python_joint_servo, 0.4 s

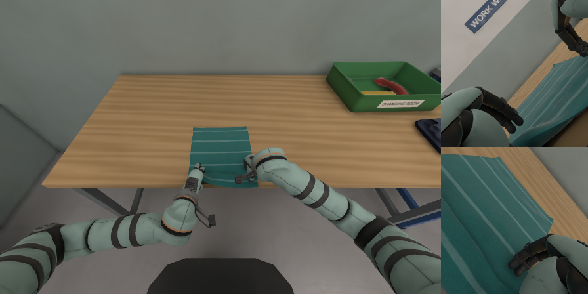R joints 36 31 -41 119 56 -115 91, 445 -101 15, -9 0 -100, 99 9 -9, 40, tips 13 13 105, 17 66 105, 3 66 105. L joints 34 37 -68 127 -2 -98 109, 425 66 29, 54 -7 -84, -83 10 -54, 28, tips 13 -18 105, 18 -59 105, 3 -59 105. Torso joints 223. Base. Head 0 43. Camera 152 0 540, 62 0 -78, 0 -100 0
right.servo_j([0.630, 0.549, -0.710, 2.081, 0.979, -1.999, 1.588])
right.gripper.move(0.040)
right.move_thumb(0.013, 0.013, 0.105)
right.move_index(0.017, 0.066, 0.105)
right.move_middle(0.003, 0.066, 0.105)
left.servo_j([0.595, 0.652, -1.194, 2.221, -0.039, -1.704, 1.897])
left.gripper.move(0.028)
left.move_thumb(0.013, -0.018, 0.105)
left.move_index(0.018, -0.059, 0.105)
left.move_middle(0.003, -0.059, 0.105)
torso.move(0.223)
base.move(0.000, 0.000, 0.000)
head.move(-0.001, 0.752)

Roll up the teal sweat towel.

right.servo_j([0.629, 0.550, -0.711, 2.080, 0.978, -1.997, 1.587])
right.gripper.move(0.039)
right.move_thumb(0.013, 0.014, 0.105)
right.move_index(0.018, 0.066, 0.105)
right.move_middle(0.003, 0.066, 0.106)
left.servo_j([0.583, 0.655, -1.204, 2.222, -0.058, -1.702, 1.903])
left.gripper.move(0.013)
left.move_thumb(0.013, -0.026, 0.105)
left.move_index(0.018, -0.051, 0.105)
left.move_middle(0.003, -0.051, 0.105)
